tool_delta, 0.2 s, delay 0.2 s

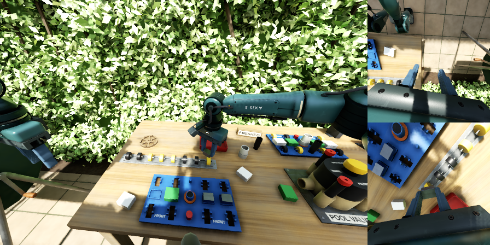R 99 365 364, 0 100 1, -73 0 68, 33. L -388 268 230, 0 100 -1, -97 0 25, 49. Base. Camera 461, 0 53 85, 100 0 0

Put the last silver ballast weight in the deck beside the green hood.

R592522502500500470467 B500500500
